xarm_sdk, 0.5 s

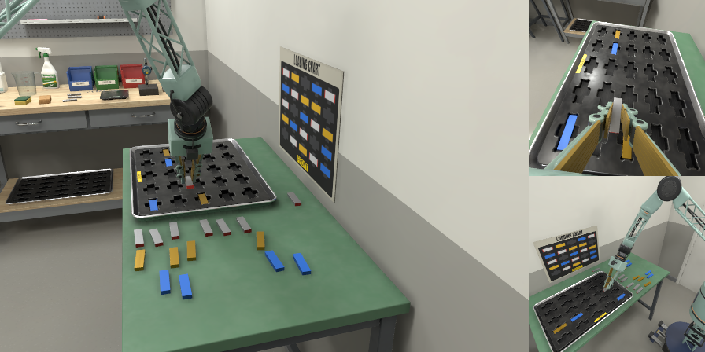R 670 545 84, -1 56 -83, 100 0 -1, 21. Base. Camera 534 -812 651, 26 88 -39, 96 -28 0
arm.set_servo_cartesian([669.9, 544.6, 83.7, -179.4, -34.2, 89.5])
arm.set_gripper_position(99)
base.move(0.0, 0.0, 0.0)

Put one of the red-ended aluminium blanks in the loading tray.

arm.set_servo_cartesian([682.3, 671.3, 83.3, -180.0, -35.0, 89.5])
arm.set_gripper_position(48)
